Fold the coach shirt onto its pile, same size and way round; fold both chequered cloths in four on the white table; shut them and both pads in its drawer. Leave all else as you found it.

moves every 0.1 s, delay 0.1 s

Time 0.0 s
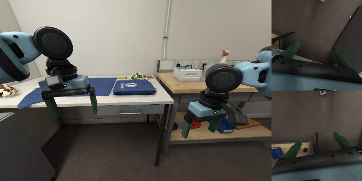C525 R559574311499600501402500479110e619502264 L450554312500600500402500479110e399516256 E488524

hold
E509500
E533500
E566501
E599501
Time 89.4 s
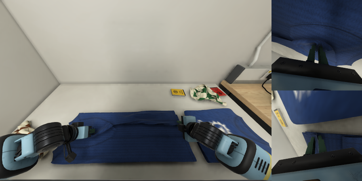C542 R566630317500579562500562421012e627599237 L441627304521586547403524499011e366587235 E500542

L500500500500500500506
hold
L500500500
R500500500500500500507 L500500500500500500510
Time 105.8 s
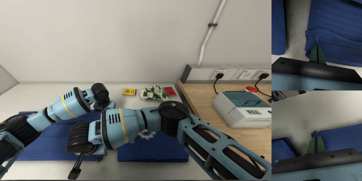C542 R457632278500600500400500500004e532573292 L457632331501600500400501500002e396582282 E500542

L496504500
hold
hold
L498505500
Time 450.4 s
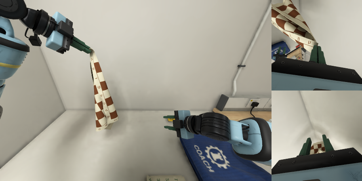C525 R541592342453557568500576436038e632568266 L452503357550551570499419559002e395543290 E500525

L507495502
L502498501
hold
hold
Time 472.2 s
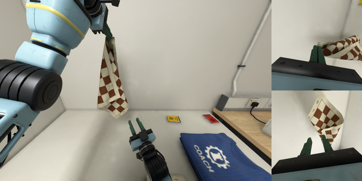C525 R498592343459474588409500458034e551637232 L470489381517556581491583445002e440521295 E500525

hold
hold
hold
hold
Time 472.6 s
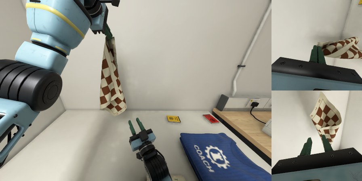C525 R498592343459474588409500458034e551637233 L470489380517556581491583445002e440521295 E500525

hold
hold
hold
hold
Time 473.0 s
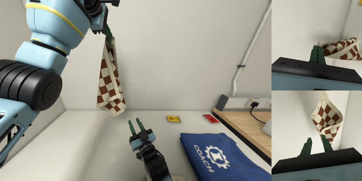C525 R498592343459474588409500458034e551637233 L470489380517556581491583445002e440521295 E500525

hold
hold
hold
hold
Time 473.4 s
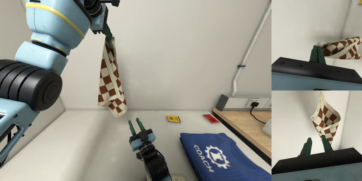C525 R498592343459474588409500458034e551637233 L470489381517556581491583445002e440521295 E500525

hold
hold
hold
hold
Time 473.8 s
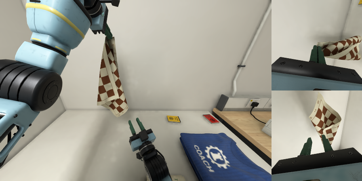C525 R498592343459474588409500458034e551637233 L470489381517556581491583445002e440521295 E500525

hold
hold
hold
hold
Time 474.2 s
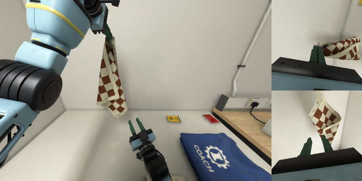C525 R498592343459474588409500458034e551637233 L470489381517556581491583445002e440521295 E500525

hold
hold
hold
hold
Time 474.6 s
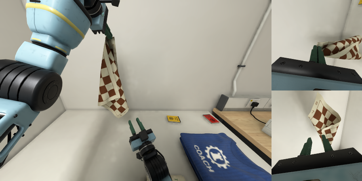C525 R498592343459474588409500458034e551637233 L470489381517556581491583445002e440521295 E500525

hold
hold
hold
hold
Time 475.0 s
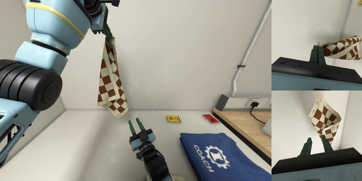C525 R498592343459474588409500458034e551637233 L470489381517556581491583445002e440521295 E500525

hold
hold
hold
hold
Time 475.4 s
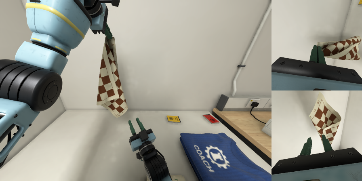C525 R498592343459474588409500458034e551637233 L470489381517556581491583445002e440521295 E500525

hold
hold
hold
hold
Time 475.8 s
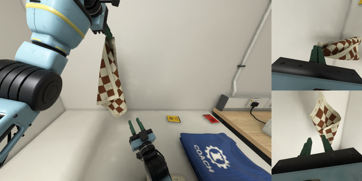C525 R498592343459474588409500458034e551637233 L470489381517556581491583445002e440521295 E500525

hold
hold
hold
hold
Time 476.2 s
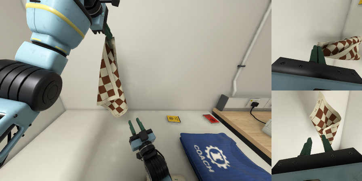C525 R498592343459474588409500458034e551637233 L470489381517556581491583445002e440521295 E500525

hold
hold
hold
hold
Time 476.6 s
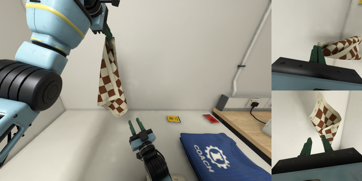C525 R498592343459474588409500458034e551637233 L470489381517556581491583445002e440521295 E500525

hold
hold
hold
hold
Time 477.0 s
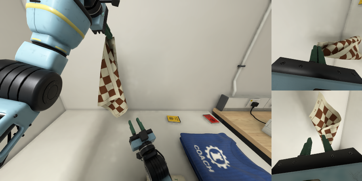C525 R498592343459474588409500458034e551637233 L470489381517556581491583445002e440521295 E500525

hold
hold
hold
hold
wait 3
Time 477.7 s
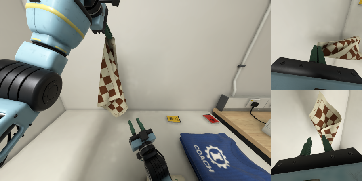C525 R498592343459474588409500458034e551637233 L470489380517556581491583445002e440521295 E500525

hold
hold
hold
hold
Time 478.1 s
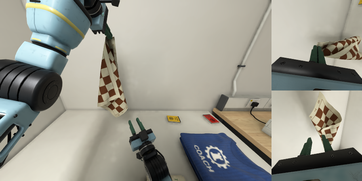C525 R498592343459474588409500458034e551637233 L470489381517556581491583445002e440521295 E500525

hold
hold
hold
hold
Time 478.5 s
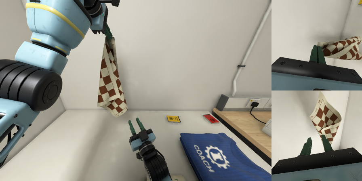C525 R498592343459474588409500458034e551637233 L470489381517556581491583445002e440521295 E500525

hold
hold
hold
R500499501500499500500 L500500500500501501500
R501499503499498500500 L500500500500502502500
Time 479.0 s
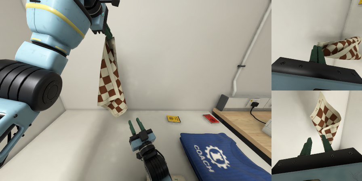C525 R498592343459474587410500457034e552637233 L470489381517556581490583445002e440521295 E500525

R501499504499497499500e516499513 L499500500500502503500
R502498505498496498500 L499500499501503504500
R503497507498495498500 L499500499501504505500
R502497507498494498500 L499500499501505506500
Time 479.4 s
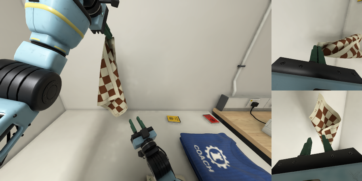C525 R498591346454477586412501452034e560636240 L470489380518556581483583446002e439521296 E500525

R502497508498494498500 L499500499501505507500
R503497508497494498500 L499500499502505507500
R503497508497494498500 L499500499502505506500
R503497508498494498497 L498500499501505506500
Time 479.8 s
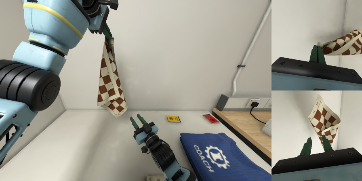C525 R500589349446482582417501445034e571633249 L469489380518556581471582450002e438522296 E500525

R503497507498494498500 L498499499501505507500
R503498507497494498500 L499499498502506507500
R503498508497494498500 L500500498502506507500
R503497508498494498500 L499501499501505507500
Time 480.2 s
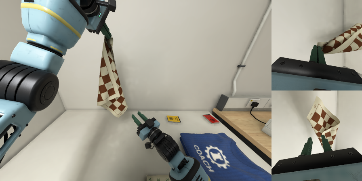C525 R501588353439486578422501438031e581627258 L469489379519556581459579455002e437522296 E500525

R503496508498494498500 L498500499501505507500
R503497507497494498500 L499499499502505507500e493498499
R503497507497494498500 L499500499502505506500
R503497507498494498500 L498500499501506506500
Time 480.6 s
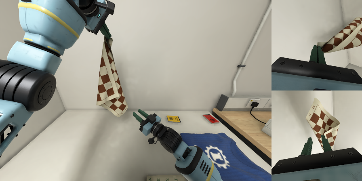C525 R502586356433490573426501432031e589621264 L468489379519556581449576459002e436522296 E500525

R503498508498494498500 L499500499501506507500
R504498508498494498500 L499499499502505507500
R504498507498495498500 L499500499502504506500
R503498505498496498500 L499501499501504505500
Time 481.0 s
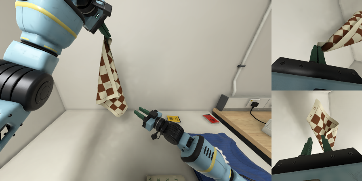C525 R504585359426494567433500426031e599608273 L468489379520556580439571466002e434522296 E500525

R502498504498497498500 L499500499500503504500
R502499503499497499500 L499499499500502503500
hold
hold
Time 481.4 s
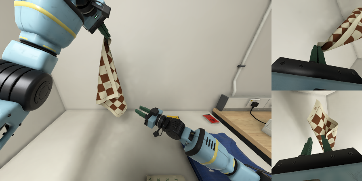C525 R505584361423496564436500423031e603603276 L467489378521557580435568468002e434521295 E500525

hold
L500500500
hold
hold
R500499500
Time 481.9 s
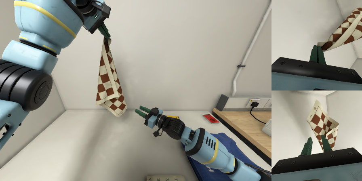C525 R505584361423496564436500423031e604602276 L467489378521557580435569468002e434521295 E500525

hold
hold
R500500499
hold
hold
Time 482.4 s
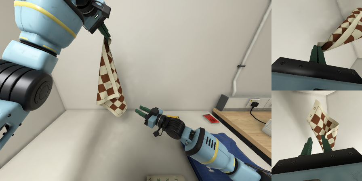C525 R505584361423496564436500423031e604602276 L467489378521557580435569468002e434521295 E500525

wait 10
R500500499 L500500499501502500500
R500500498 L500500498501503500500
R500501496500501500500 L500501496500505500500
R500501494 L501501495500507500500
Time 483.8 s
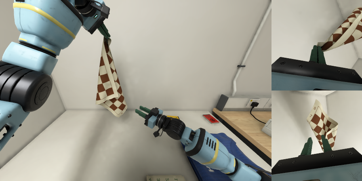C525 R505584360423496564436500423031e604602276 L467489378522556580434569470002e433522296 E500525

R499502492 L501501494500508500500
R500501491500501501500 L500501493500509500500
R500502491 L500502493500510500500
R500501491 L500502493500510500500
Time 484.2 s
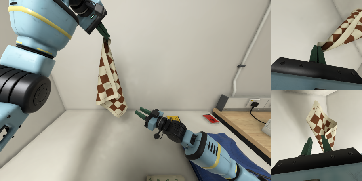C525 R505585356424496565435499424031e602607272 L468490375533556576431569479002e430525297 E500525

R500501491501501500500 L501502493500510501500
R500502491 L501502492500510501500
R500501491 L500502492500509500500
R500501491500501501500 L500501493500509500500
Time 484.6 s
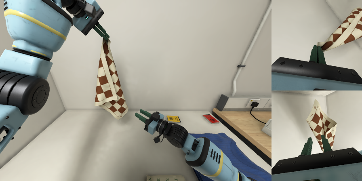C525 R505586353425495566434500425031e602610269 L468491372542557571428568488002e428526297 E500525

R500502492 L500502493500510500500
R500502491501501500500 L501502492500510500500
R500501491501501500500 L500501492500510500500
R500501491500501501500 L501501492500510500500
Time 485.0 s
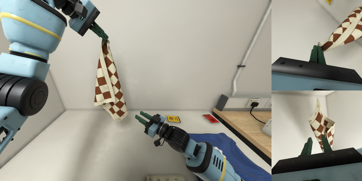C525 R505586349426495567433500426031e601615265 L468491368553556564427569499002e426528297 E500525

R500502491500501501500 L500502492500510500500
R500502491 L500503492500509500500
R500501492 L500502493500509500500
R500501491500501500500 L500501492500510500500
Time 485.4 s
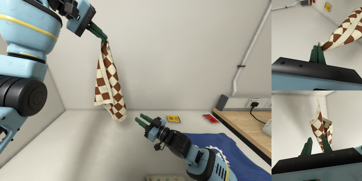C525 R505587345427494568432500427031e600617262 L468492365560556557428569508002e425529297 E500525

R500502491 L500501492500510500500
R500502491501501501500 L500501492500510500500
R500501491501501501500 L500502492500510500500
R500501491 L500502492500510500500
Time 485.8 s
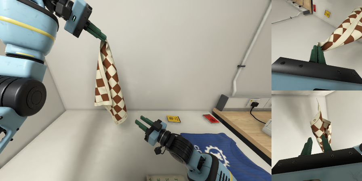C525 R505588341428493569431500428031e599621257 L468493362569556546430569520002e424528297 E500525

R500501491500501500500 L499502492500509500500
R500502491 L499501491500509500500
R500502491500501501500 L499502491500510500500
R500501492501501501500 L500502492500510500500
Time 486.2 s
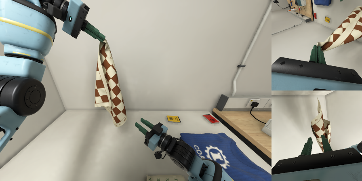C525 R505588337429493570430500428031e598623253 L468494358574556536434569530002e424528297 E500525

R500502492 L500501493500509500500e495496497
R500501493 L500501494500507501500e493496496
R500500495500501500500 L499500495500505500500e495497498
R500501497 L500501497500504500500e496499498
